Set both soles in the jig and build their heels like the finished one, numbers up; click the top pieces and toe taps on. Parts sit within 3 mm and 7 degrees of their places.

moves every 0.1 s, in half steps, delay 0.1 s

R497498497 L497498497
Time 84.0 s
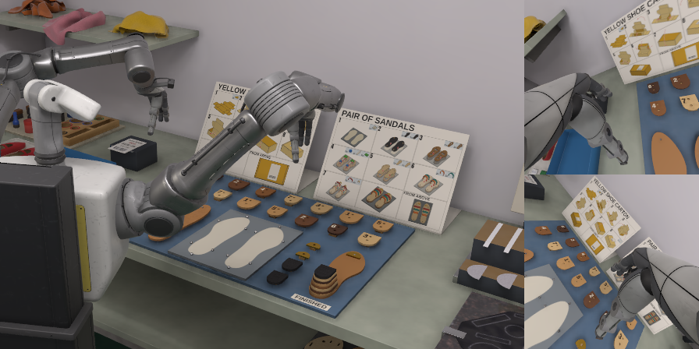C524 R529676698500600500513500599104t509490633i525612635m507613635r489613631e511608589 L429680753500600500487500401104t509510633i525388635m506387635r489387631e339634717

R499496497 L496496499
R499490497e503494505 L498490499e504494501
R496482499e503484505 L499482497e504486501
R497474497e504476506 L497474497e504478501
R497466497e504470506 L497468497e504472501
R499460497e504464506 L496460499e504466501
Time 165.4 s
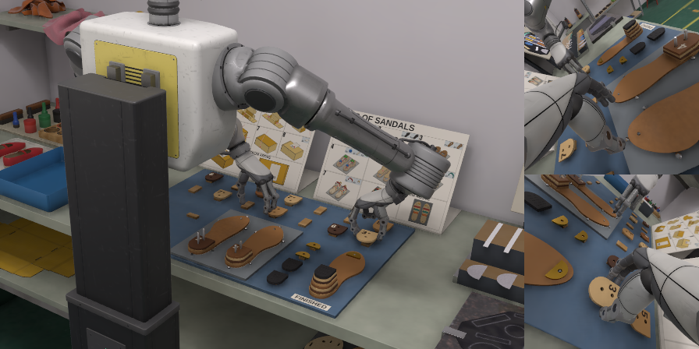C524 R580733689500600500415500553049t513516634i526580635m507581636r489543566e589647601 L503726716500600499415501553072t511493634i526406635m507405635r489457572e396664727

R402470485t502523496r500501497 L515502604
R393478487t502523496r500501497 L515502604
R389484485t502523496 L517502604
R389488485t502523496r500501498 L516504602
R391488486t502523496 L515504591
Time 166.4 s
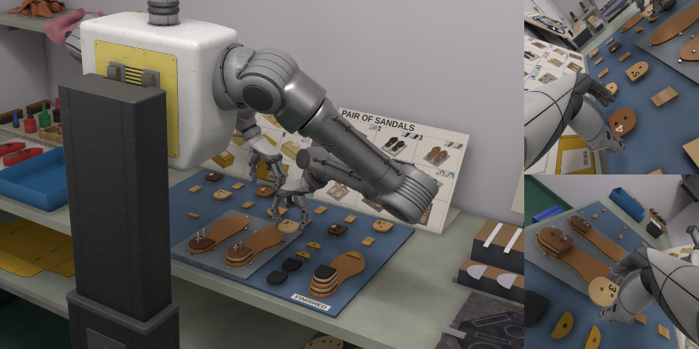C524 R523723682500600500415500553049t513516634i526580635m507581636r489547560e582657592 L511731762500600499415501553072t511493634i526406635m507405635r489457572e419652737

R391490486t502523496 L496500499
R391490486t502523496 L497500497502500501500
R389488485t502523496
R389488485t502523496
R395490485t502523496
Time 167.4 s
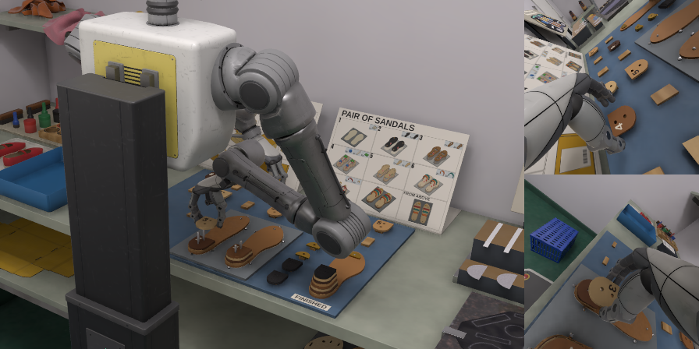C524 R470719675500600500415500553049t513516634i526580635m507581636r489547560e550683600 L510731763500600500415500553072t511493634i526406635m507405635r489457572e420652736

R480508496t502523496
Rt502523496
Rt502523496
Rt502523496
Rt502523496
Rt502523496
Rt502523496
R501500496t502523496m499487496 L501496498
Rt502523496 L501496496
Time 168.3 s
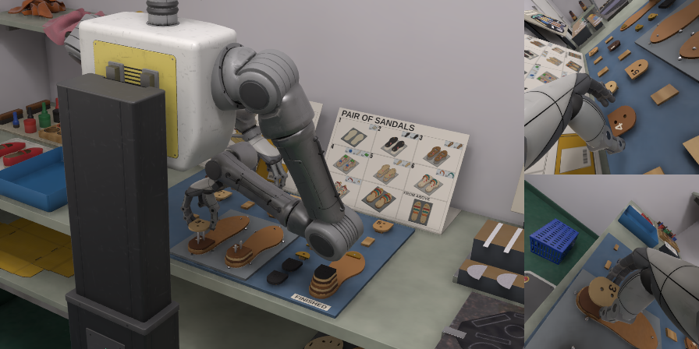C524 R466720675500600500415500553049t513516634i526580635m507581636r489547560e546685600 L510731763500600500415500553072t511493634i526406635m507405635r489457572e420652736

R501500498t502523496
Rt502523496 L499498497
Rt502523496
R501500498t502523496
R501506498502502501500t502523496
R498512499504502501500t502523496
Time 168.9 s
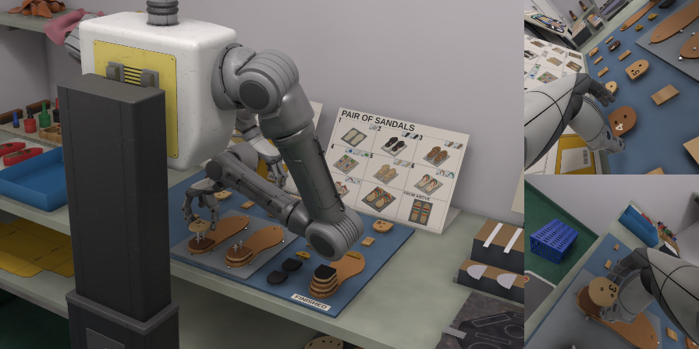C524 R467721674500600500415500553048t513516634i526580635m506581636r489547560e547685600 L511731762500600500415500553072t511493634i526406635m507405635r489457572e420652736

R498512499t502523496
R501510498t502523496
R501510498t502523496
R499510497t502523496
Rt502523496
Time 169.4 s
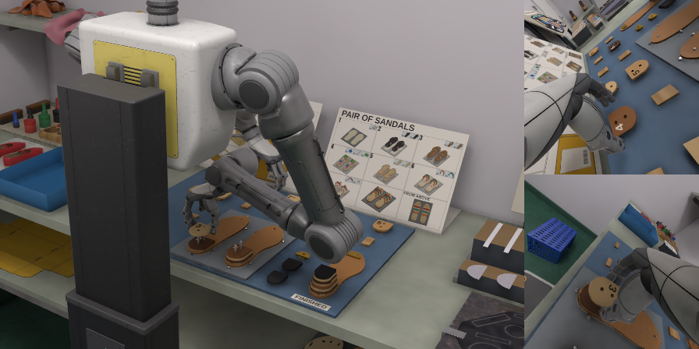C524 R467724675500600501416499554048t513516634i526580635m506581636r489547560e546686598 L511731762500600500415500553072t511493634i526406635m507405635r489457572e420652736

Rt502523496
Rt502523496
Rt502523496
R500500500t502523496
R500504500t502523496
R501508498t502523496
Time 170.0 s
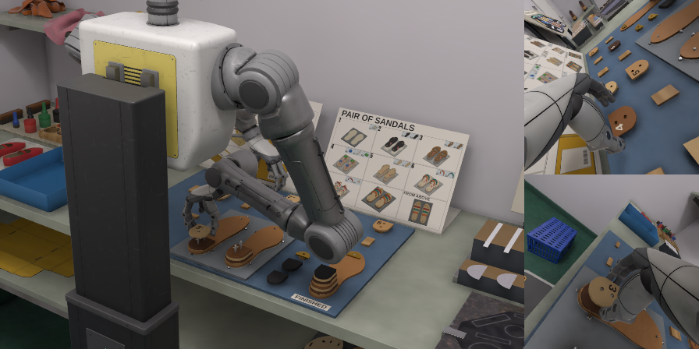C524 R467725675499600502416499554048t513516634i526580635m506581636r489547560e546686598 L511731762500600500415500553072t511493634i526406635m507405635r489457572e420652736

R501518498t502523496
R499526497t502523496
R498526499t502523496
R501520498t502523496
R501510498t502523496
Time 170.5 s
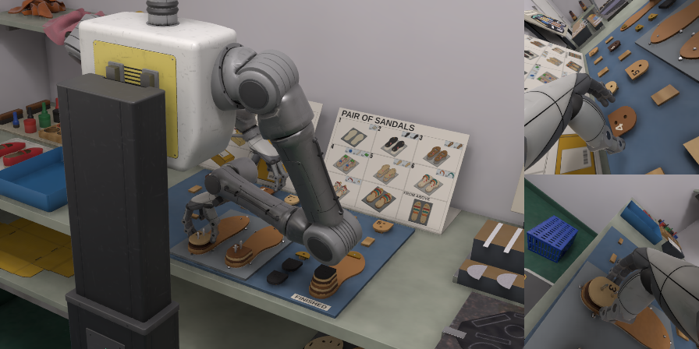C524 R467731675499600501416499554048t513516634i526580635m506581636r489547560e545686596 L511731762500600500415500553072t511493634i526406635m507405635r489457572e420652736

Rt502523496
Rt502523496
R499500497t502524496
Rt502524496
Rt502524496m500488496
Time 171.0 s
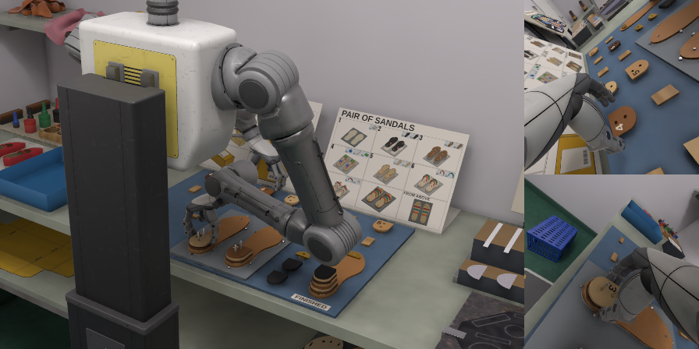C524 R467732675499600502416499554048t513516634i526580635m506580635r489547560e545686596 L511731762500600500415500553072t511493634i526406635m507405635r489457572e420652736

Rt501512498i499495499m500494498 L499504497t501496500i500503500m500504500
Rt500500499i500500501m500500501 L499516497t501495500i500505500m500505500
R499502497t500499500i500501500m500501500 L499522497t501495500m500505500
L499520496t501495500i500505500m500505500
R501498498t500500501i500501499m500501499 L499512496t501495500i500505500m500505500
Rt500499500m500501500 L499506497i500505500m500505500
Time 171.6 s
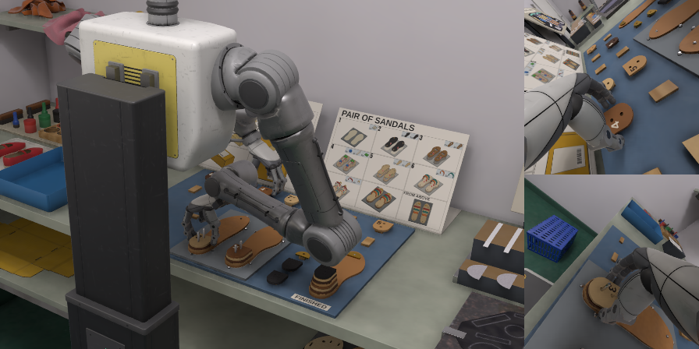C524 R467732675499600502416499554052t512513634i526582636m507582636r489547560e545686596 L511736762500600500415500553061t512488634i526411635m507410635r489457572e423653735

R504488501t499496500i500505500m500505500 Lt501496500i500505500m500505500
R514472502t499493499i500509500m500510500r500498505 Lt501496500i500505500m500505500
R539466508t499494500i500510500m500510500r500497507e532486506 Lt501496500i500505500m500505500
R572470519t500498500r500497507e554472507 Lt500501500i500502500m500505500
R595482524t500501500r500499506e575458509 Lt500493499i499503499m500503499r500500499
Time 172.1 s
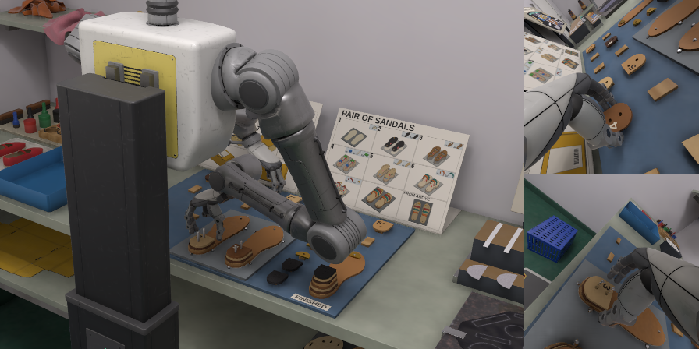C524 R471727676500600502416499554067t512507634i526590635m507591635r489545564e548685597 L510737762500600500415500553049t513483634i526418636m507417636r489457572e423654734

R603492525r500500504e579450509 Lt501484498i499506499m500506498r500500497
R605498526 Lt502476496i499510498m499508497
R605500527 Lt502478496r500500497
R605500527r500500501 Lt502478496i499512498m499511497r500500497
R605502527 Lt501478496r500500497
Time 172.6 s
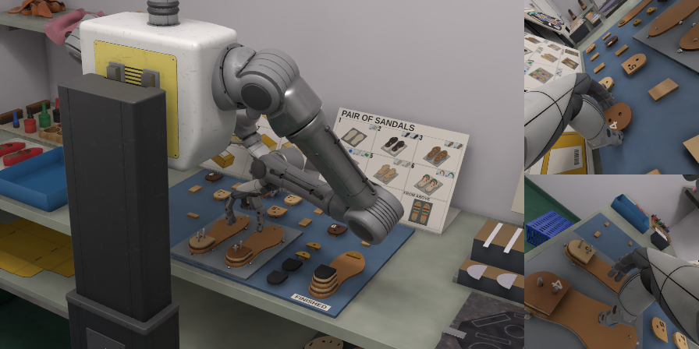C524 R499725683499600502416499554069t512508634i526593635m507593635r489544571e568671598 L511737762500600500415500553047t513481634i526419635m507418635r489457569e423654735

R605502527 L497488495t501478496m500511497r500500497
R605502527499500497500 L494470487t501478496r500499497
R603500527 L481460467t501478496r500499497
R603500527 L467460439t501478495r500499497
R603500527 L456468416t501478495r500499497
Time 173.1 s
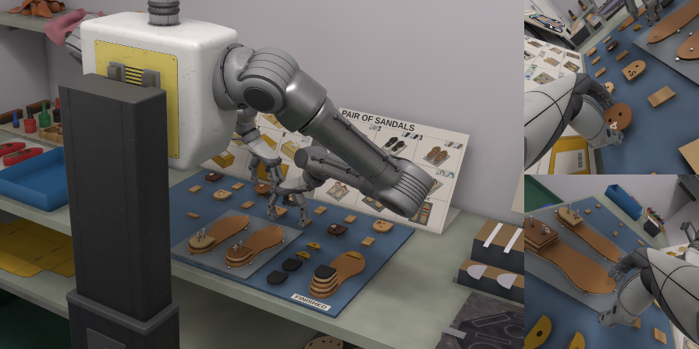C524 R528726691500600501416499554069t512508634i526593635m507593635r489544571e583656601 L509732759500600500415500553046t513482634i526419635m507419635r489456564e416653736

R603500527 L452476409t501478495
R603502527 L452484407t501478496r500499499
R605502526498500499500 L453488405t501478496r500498499
R605500527 L453488403t501478496
R605500527 L453488405t501478496
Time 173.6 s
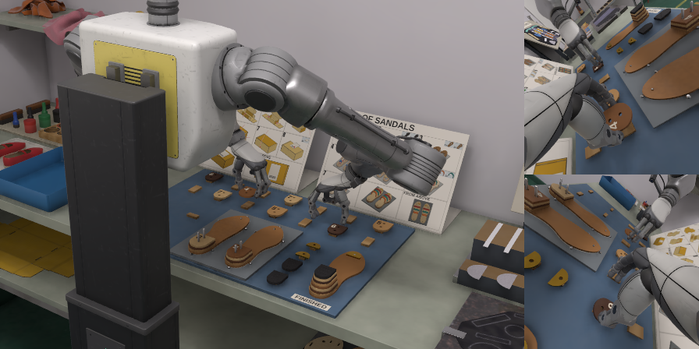C524 R557727699500600501416499553069t512508634i526593635m507593635r489544571e589647606 L497725735500600501415500553046t513482634i526419635m507419635r489454561e394657733

R603502527 L451488404t501478496
R601502526 L451488404t501478496
R593502524 L452488407t501478495
R582506520 L452488407t501478495
R558512515 L452490407t501478495
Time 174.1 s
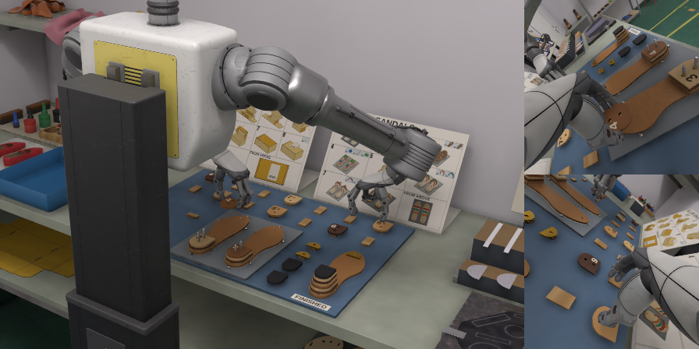C524 R586728707499600501415499553069t512508634i526593635m507593635r489544571e588644619 L485722709500600501415500553046t513482634i526419635m507419635r489453560e378662724

R535516509 L453490405t500478496
R516514503 L454488409t500478496
L457490417t500478496
L464494428t500478496
R499498497 L471498440t500478495
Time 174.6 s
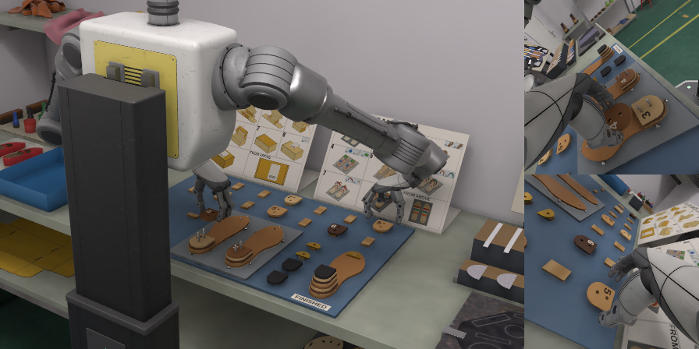C524 R595731710500600500415499553069t512508634i526593635m507593635r489544571e584645628 L472719685500600500415500553046t513482634i526419635m507419635r489453560e366667711

L478502457t500478495
L486506470t500478495
L492508485t500478496
L496504494t500478496
L497500497t500478496
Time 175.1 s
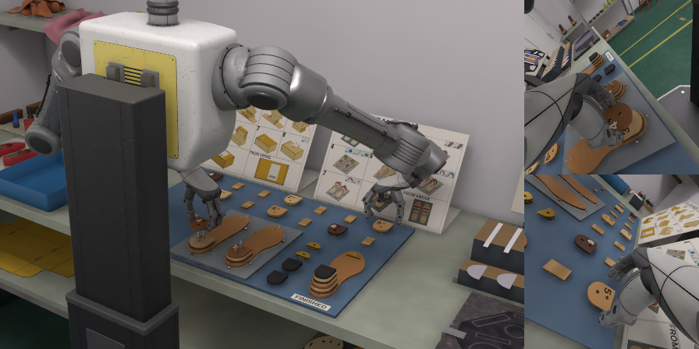C524 R595732710500600500415500553069t512508634i526593635m507593635r489544571e584645628 L467720674500600500415500553046t513481634i526419635m507419635r489453560e362670703

Lt500478496
Lt500478496
Lt500478495
L498500499t500478495
R498496499 Lt500478495
L498500499t500478496
Lt500478496
L498500499t500478496
Lt500478496
Lt500478496
L501506498498498499500t499478496
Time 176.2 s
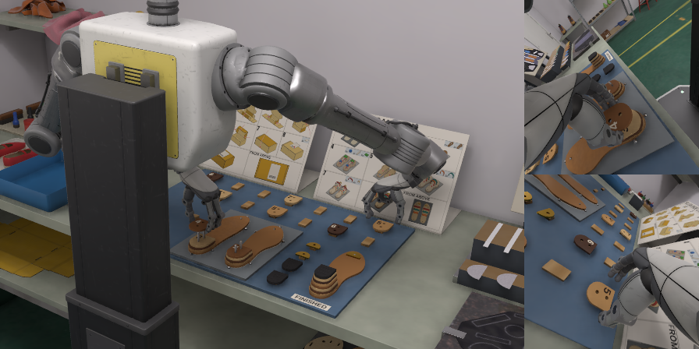C524 R595731710500600500416500553069t512508634i526593635m507593635r489544571e584645628 L467721674500600500415500553046t513482634i526419635m507419635r489453560e361670703

L503514497496496501500t499478495
L501512496t499478495
L501510498t499478495
L499510497t499478496
L498510499t499478496
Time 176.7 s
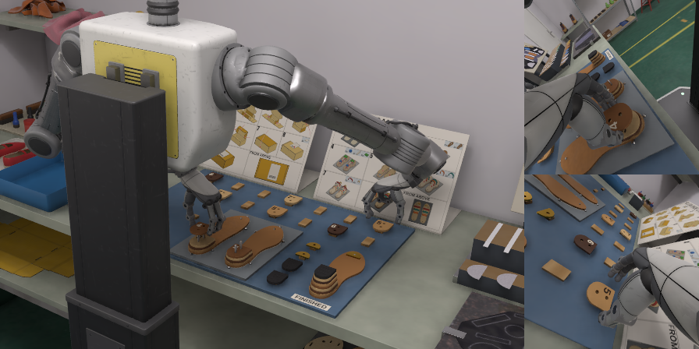C524 R595731710500600500415500553069t512508634i526593635m507593635r489544571e584645628 L468724674499600498414501552046t513482634i526419635m507419635r489453560e362671702

Lt499478496
Lt499478496
Lt499478496
Lt499478495
L499500497t499478495
L499504497t499478495
L499508497t499478496
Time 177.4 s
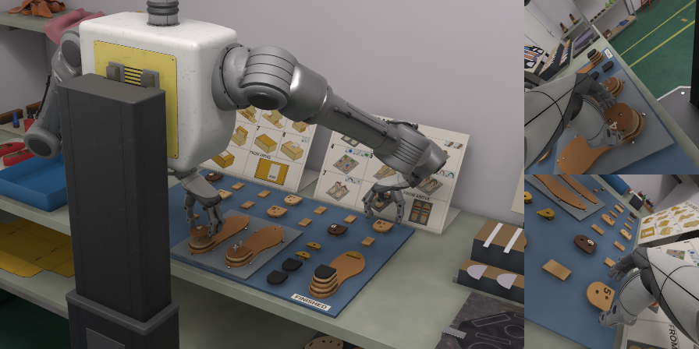C524 R595731710500600500416500553069t512508634i526593635m507593635r489544571e584645628 L468725674500600498414501552046t513482634i526419635m507419635r489453560e362671702

L499520497t499478496
L498528499t499478496
L498520499t499478496m500510498
Lt499478496
L499500497t499478495
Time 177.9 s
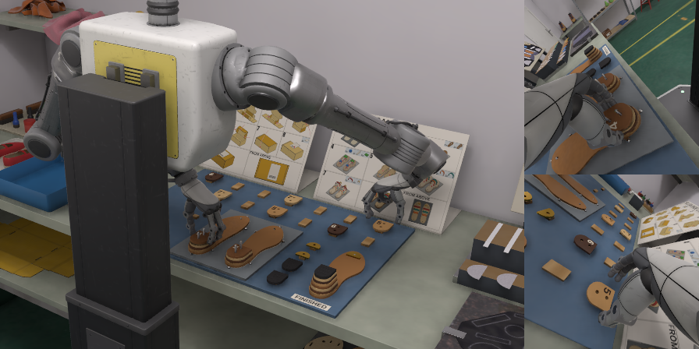C524 R595731710500600500415500553069t512508634i526593635m507593635r489544571e584645628 L468730674500600498414501552046t513482634i526419635m507419635r489453560e362672701

Lt499478495i499511498
Rt500502500i500498500m500498500 Lt499483497i499508499m499508498
R496510499t501505500i500494500m500495500 L498500499t499494500i500503500m500503500
R496520499t501505500 Lt500501500i500499500m500499500
R496522499t501505500i500494500m500495500
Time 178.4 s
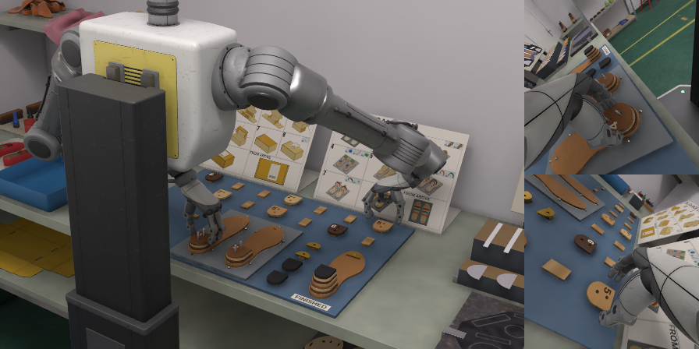C524 R595732710500600500416500554065t512510634i526591635m507592635r489544571e584645628 L468730674500600498414501552047t513482634i526419635m507419636r489453560e362672700

R498518499t501504500i500495500m500495500 Lt500501500i500499500
R499510497t501504500i500495500m500495500 Li500499500m500499500
Rt501504500i500495500m500495500 L498496499t500502500i500497500m500497500
Rt501504500i500495500m500495500 L503482503t499505500i500493500m500492500r500502503
Rt501504500i500495500m500495500 L513470513t499508500i500490500m500489500r500503507
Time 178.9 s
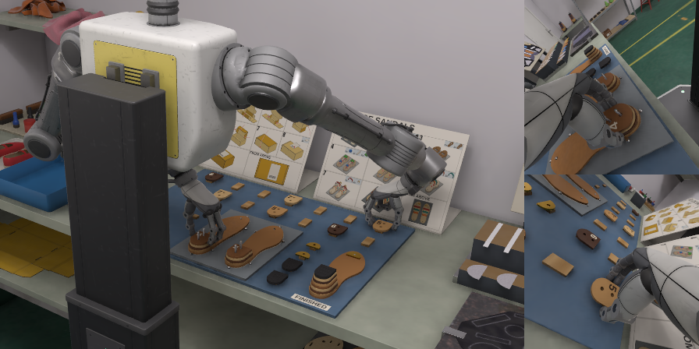C524 R595737710500600500416500553050t513517634i526583635m507584635r489544571e581647631 L468730674500600498414501552052t513484634i526416635m507416636r489453560e362672701

Rt500499500i499500500m500495500 L533470534t499506500m500492500r500503507
Rt500503500i499499500m500498499 L554478555r500502507e554494549
Rt501512498i499495499m500496498r500500498 L564488569r500501505e565494552
Rt502521496i499491498m500493497r500500497 L567496572
Rt502523496i499490498m500491497r500500497 L567500572503500499500
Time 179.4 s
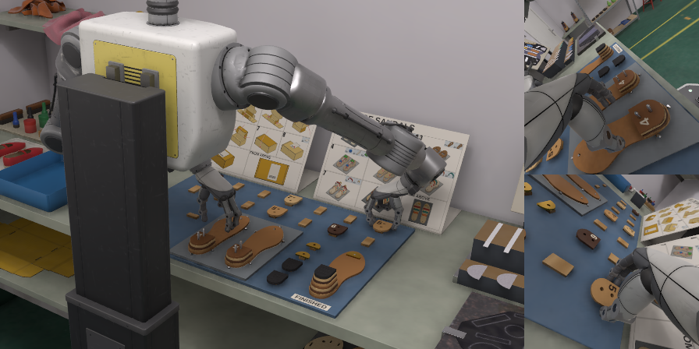C524 R595737710500600500416500553046t513518634i525580635m507580635r489544571e581647631 L478724685499600498415501552069t512491634i526407635m507406636r489457569e372671711

Rt502522496i499489498m500489497r500500497 L565504571
Rt501521496r500500497 L566504570
R497494497t501521496r500500497 L567504572
R489480494t501521496r500500497 L567504572503502499500
R476464488t501521496r500501497 L567504572
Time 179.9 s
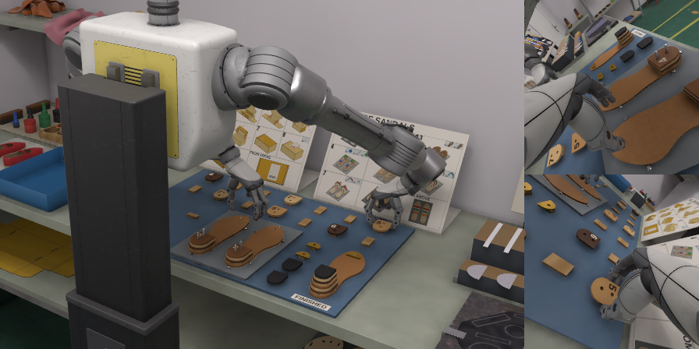C524 R595737710500600500415500553044t514520634i525579635m507580635r489544566e582647630 L497726705499600499415500552069t512492634i526407635m507406636r489457571e391667723

R450458473t501521496r500501497 L564504569
R422462460t501521496r500501497e530488426 L561504564
R407472451t501521496 L551506556
R400480451t501521496r500501498 L540512546
R398486452t501522496 L526516531
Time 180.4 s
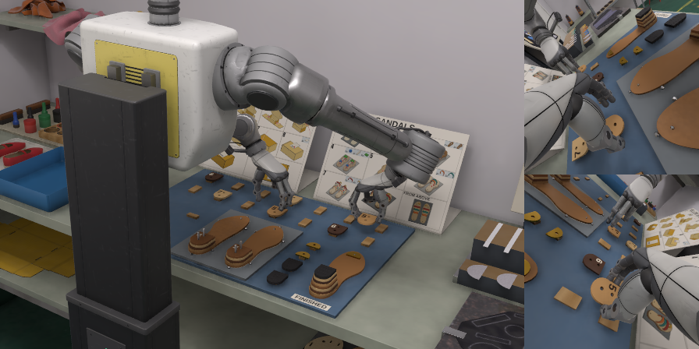C524 R580728702501600500416501554044t513519634i525579635m507580635r489545562e589644611 L515728724500600499415500553069t512492634i526407635m507406636r489457571e410661730

R400488453t501522496r500502499 L513514517
R400488451499498502500t501522496m499490498 L503508505
R400488451t501521496 L498502499
R400488451t501521496
R402488452t501521496 L498498499
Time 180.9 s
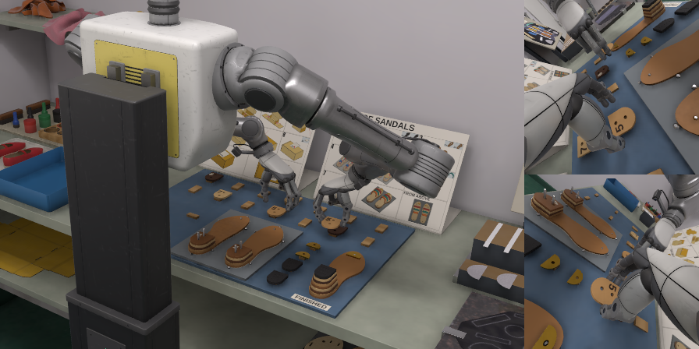C524 R553725689501600500415500553044t514520634i525579635m507580635r489547560e590645596 L519731729500600500415500553069t512492634i526407635m507406636r489457571e416661730

R402490452t501521496
R402490452t501521496
R401488454t501521496
R400490453t501521496
R400490451t501521496
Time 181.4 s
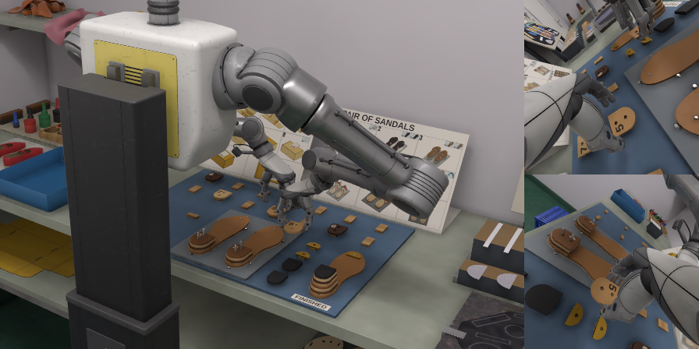C524 R527722676500600500415500553044t513520634i525579635m507580635r489547560e585653587 L519731729500600500415500553069t512492634i526407635m507406636r489457571e416661730

R404488452t501521496
R409490456t501521496
R416492460t501521496
R429496465t501521496
R442500471t501521496
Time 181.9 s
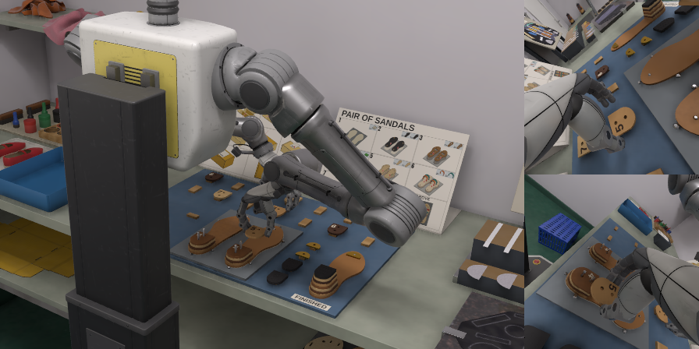C524 R502719663500600500415500553044t513520634i525579635m507580635r489547560e573666580 L519731729500600500415500553069t512492634i526407635m507406636r489457571e416661730

R460506481t501521496
R475508488t501521496
R489506494t501521496
Rt501521496
Rt501521496
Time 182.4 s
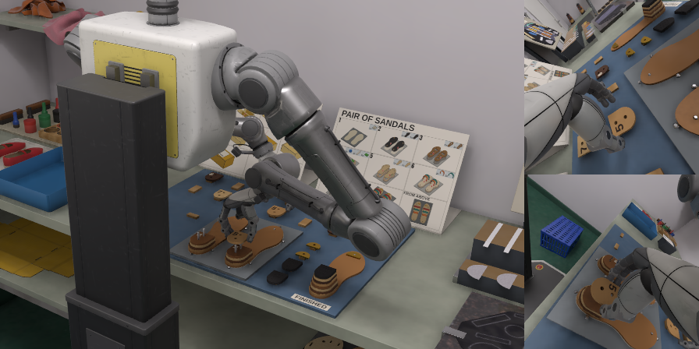C524 R492721659500600500415500553044t513520634i525579635m507580635r489547560e567671578 L519731729500600500415500553069t512492634i526407635m507406636r489457571e416661730

R498498499t501521496
Rt501521496
R498506499502502501500t501521496
R500512500502504501500t501521496
R500512500t501521496
R500510500t501521495
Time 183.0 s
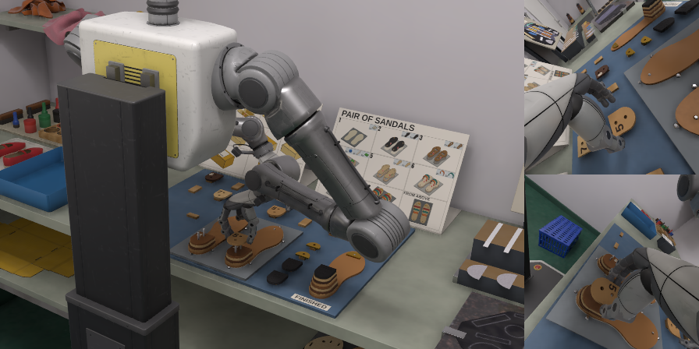C524 R493722659500600501416499554044t513520634i525579635m507580635r489547560e566672577 L519731729500600500415500553069t512492634i526407635m507406636r489457571e416661730

R498510499503500499500t501521495
R499510497t501521496
R499506497t501521496
Rt500521496
Rt500521496
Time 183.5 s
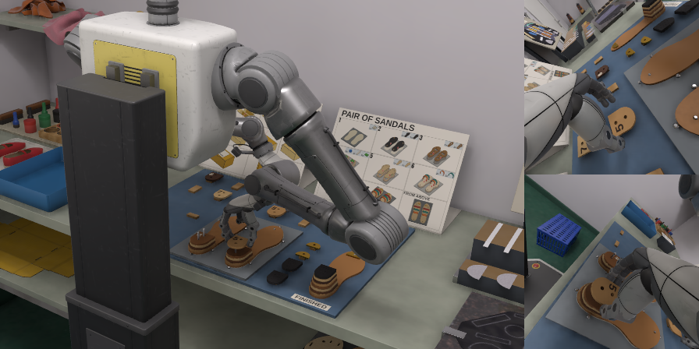C524 R493724659500600502416499554044t514519634i525579635m507580635r489547560e565672576 L519731729500600500415500553069t512492634i526407635m507406636r489457571e416661730

Rt500521496
Rt500521496
Rt500521496
R498500499t500521496
Rt500521496
Rt500521496
Rt500522496
Rt500522496
Rt500522496
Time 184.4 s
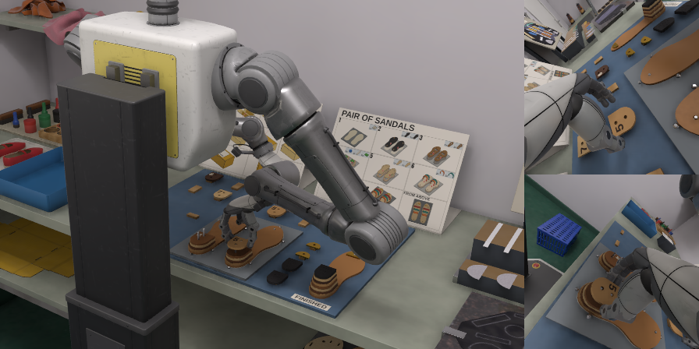C524 R493725659500600502416499554044t513519634i525579635m507580635r489547560e565672576 L519731729500600500415500553069t512492634i526407635m507406636r489457571e416661730

R498508499t500511498i500494499m500495498 L498504499t501496500i499504500m499504500
R498520499t500500499i500499500m500499500 L498516499t501495500i499505500m499505500
R498522499t500499500i500501500m500501500 L499524497t501495500i500505500m500505500
R498514499 L499520497t501495500i500505500m500505500
Rt500500501i500502500m500501500 L496514499i500505500m500505500
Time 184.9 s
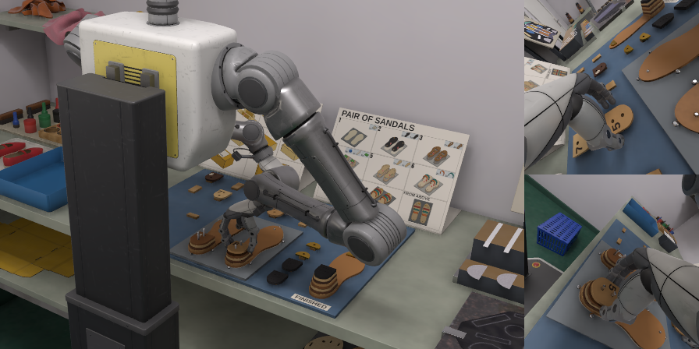C524 R493729659500600502416499554047t513517634i526580635m507581636r489547560e564673575 L519735729500600500415500553059t512487634i526412635m507411636r489457571e417662729

Rt500499500m500501500 Lt501496500i500505500m500505500
R504488501t499496500i500506500m500506500 Lt501496500i500505500m500506500
R511472506t499492499i500508500m500510500r500498505 Lt501496500i500505500m500506500
R530468518t499493500i500509500m500510500 L498500499t501496500i500505500m500506500
R557476537498500499500t499496500i500506500m500506500r500499506 Lt500501500i500505500m500501500
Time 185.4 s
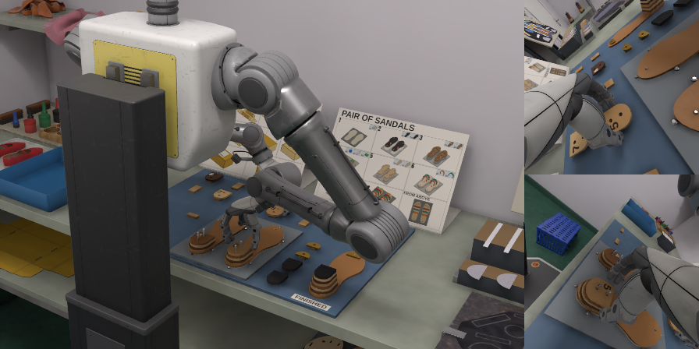C524 R495725660500600502416499554060t512512634i526588635m507589636r489546563e565672576 L519736729500600500415500553047t513482634i526419636m507419636r489457571e417663728

R580486551m500502500r500499506 Lt500493499i500503499m500503498
R587496555r500499505 Lt501484498i499506499m500507498r500500497
R589502556r500498504e548454541 Lt502476496i499508498m500510497
R589504556500498500500r500499502e543456543 L499498497t502477496r500500497
R587506555e538458546 Lt502477495i499511498m499512497r500500497
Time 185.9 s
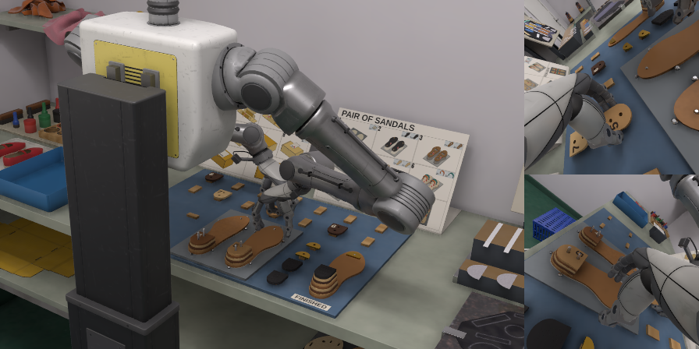C524 R517724675500600501416500554066t512509634i526592635m507592636r489543570e579660586 L519737729500600500415500553044t513481634i526420635m507420635r489457568e417663728

R587506555500500500500e531460546 Lt502478495r500500497
R587506555e525464548 L495488496t502478495r500500497
R587506555e520470548 L489470490t502478495r500499497
R587506555e513476550 L473460474t501478496r500499497
R585506555498500499500e508482553 L451458451t501478496r500499497
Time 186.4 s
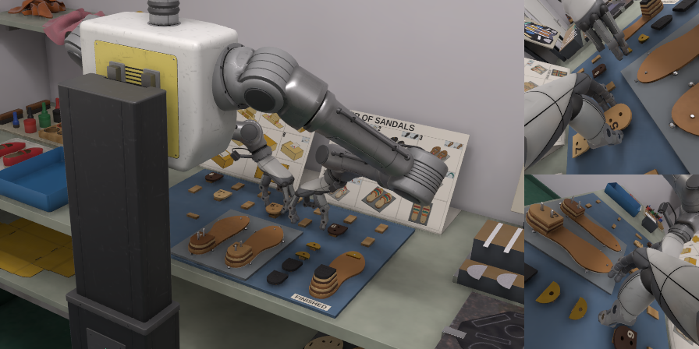C524 R542726691500600501416499554066t512509634i526592635m507592636r489543571e588649598 L518733727500600500415500553044t514480634i526420635m506420635r489456564e415662729

R576508550 L435464435t501478496r500499498
R566512542 L427474426t501477495m500511497r500499498
R549514530 L426480424t501477495r500499499
R528516517501500498500 L426484422t501477495r500498499
R512514508 L426486422t501477495e431518465
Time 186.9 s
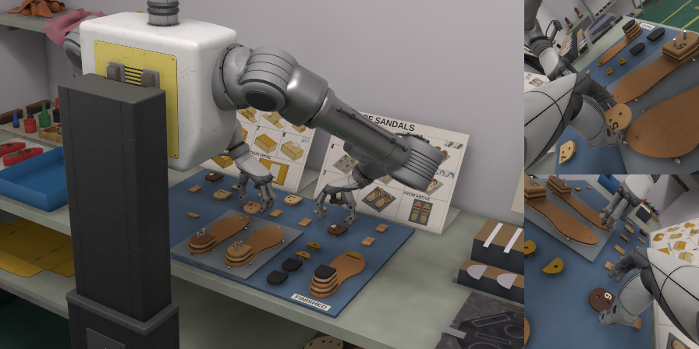C524 R560730702499600500415499553066t512509634i526592635m507592636r489543571e588647610 L500725709500600500415500553044t513481634i526421635m507421635r489455561e395665726

L426484422t501477495
L426484424t501477495
L426486424t501477495
L431486427t501477495
L435488433t501477495
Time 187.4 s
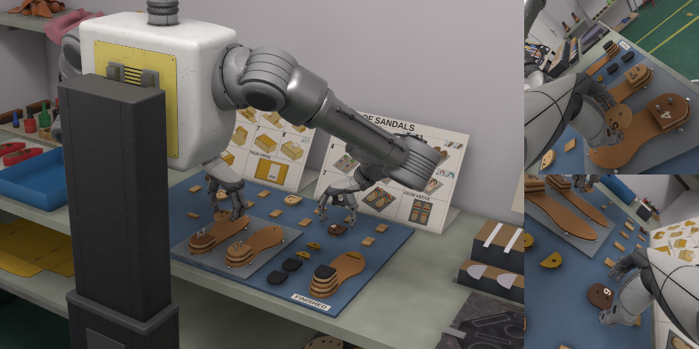C524 R561731703500600500415500553066t512509634i526592635m507592636r489543571e587648611 L480721688500600500415500553044t513481634i526421635m507421635r489453560e376669715

L445492442t501477495
L455496452t501477495
L466500462t501477495
L476506476t501477495
L487508487t501477495
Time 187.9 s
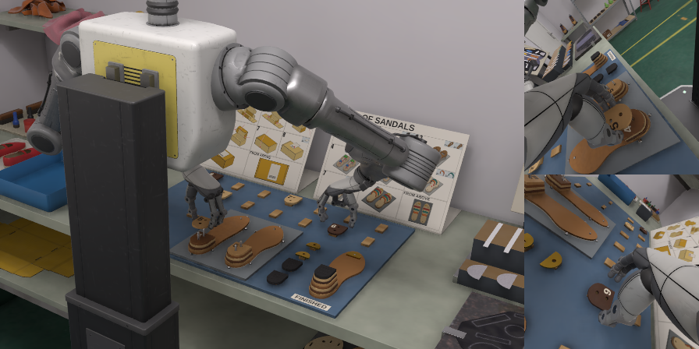C524 R561731703500600500415500553066t512509634i526592635m507592636r489543571e587648611 L468720675500600500415500553044t513481634i526421635m507420635r489453560e363670705

L496504494t501477495
Lt501477495
Lt501477495
Lt501477495
L499502497t501477495
L501510496t501477495
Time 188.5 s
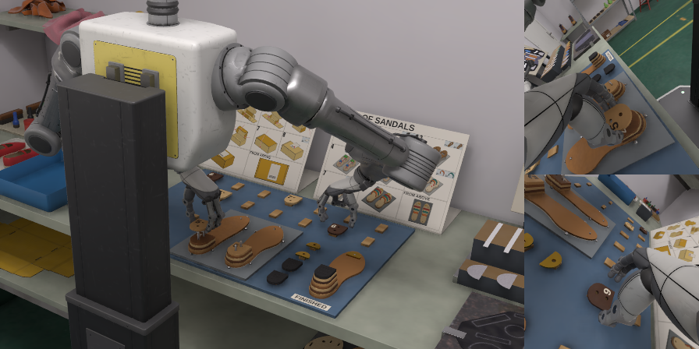C524 R561731703500600500415500553066t512509634i526592635m507592636r489543571e587648611 L467721674500600500415500553044t513481634i526421635m507420635r489453560e362670704

L501514496500498500500t501477495
L501510498t501477495
L500508500t501477495
L500510500501500498500t501477495
L498508499t501477495
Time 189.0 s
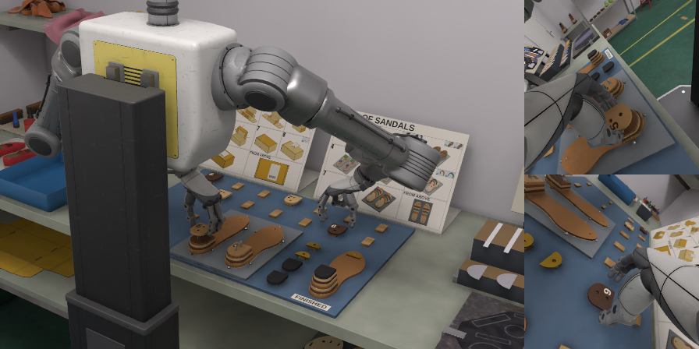C524 R561731703500600500415500553066t512509634i526592635m507592636r489543571e587648611 L468724674500600500415500552044t513481634i526421635m507420635r489453560e362671702

Lt501477495
L499500497t501477495
Lt501477495
Lt501477495
R498504499t501504500i500496500m500496500 L498506499t500488498i500505499m500506499
R498516499t501505500i500495500m500495500 L498520499t500499500i500501500m500501500
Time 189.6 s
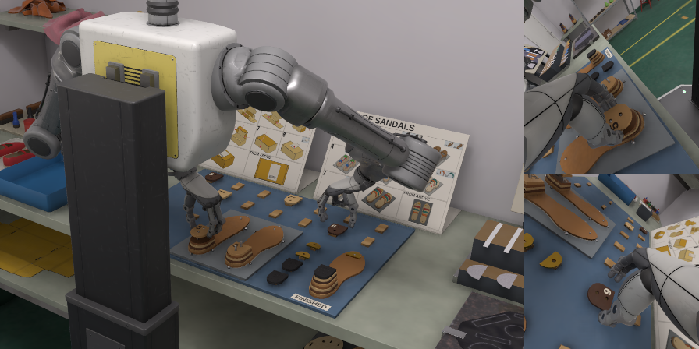C524 R561731703500600500415500553066t512509634i526592635m507592636r489543571e587648611 L468725674501600500415501552044t513481634i526421635m507420635r489453560e362671702

R498524499t501505500i500495500m500495500 L500522500t500501500i500499500m500499500
R498522499t501504500i500495500m500495500 L500512500
R501514498t501504500i500495500m500495500 Lt500500499i500499500m500499500
Rt501504500i500495500m500495500 Lt500501500i500499500m500499500
R498500499t501504500i500495500m500494500 L499490504t499504500i500494500m500495500
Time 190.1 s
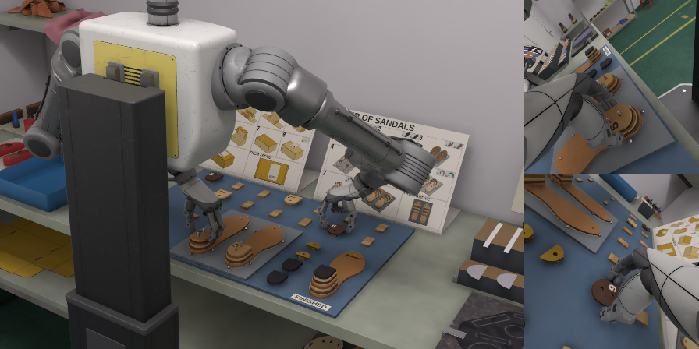C524 R561737703500600500415500553051t513516634i526584635m507584636r489543571e585650613 L468729674500600500415501552048t513483634i526419635m507419636r489453560e362672701

Rt501504500i500495500m500495500 L498474512t499508500i500491500m500491499r500502505
Rt501504500i500495500m500495500 L499466535i500490500m500490500r500503507
Rt500499500i500495500m500499500 L499472569t499504500r500502508e502462553
Rt500505500i500499500m500497499 L498484592m500497500r500501506
Rt501514498i499496499m500494498r500501498 L499496601
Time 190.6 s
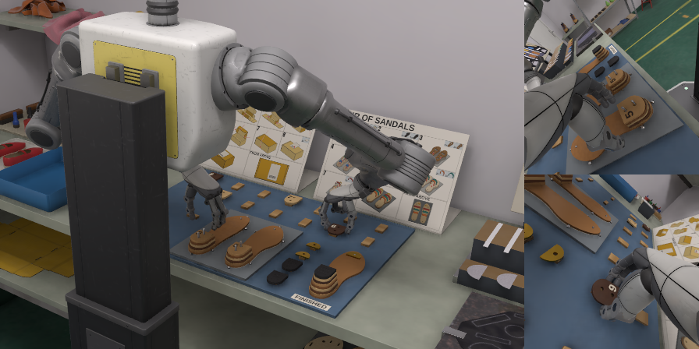C524 R561737703500600500415500553045t513518634i526578636m507579636r489543571e585651613 L468723685501600500415500552066t512491634i526408635m507408636r489456568e361667708

R499498497t502523496i499493498m500490497r500500497 L500500603r500501502
Rt502522495i499491498r500500497 L500502605r500500501
Rt502522495i499489498m499488496r500500497 L498504602r500500501
Rt502522495r500500497 L498504602
R495488496t501521496r500500497 L500504603
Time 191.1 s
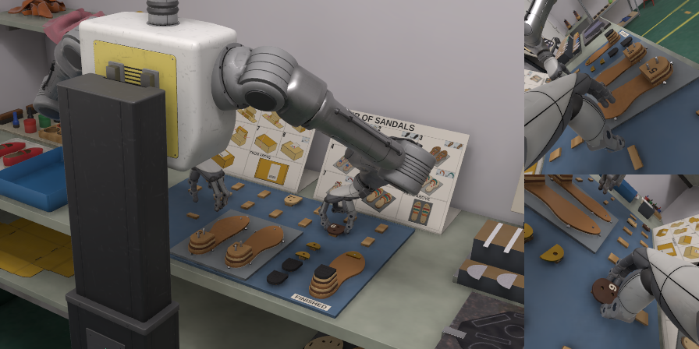C524 R561737703500600500415500553041t514521634i526578635m507579635r489544567e585651613 L468724714501600500415501552067t512491634i526408635m507408635r489456571e363652724

R490472493t501522496r500501497 L500504603
R473462481t501522496i499489498r500501497 L500504603502502501500e530478531
R448460464t501522495m500488497r500501497 L499504601
R427466451t501522495r500501497 L499502601
R419474446t501522495 L499502601
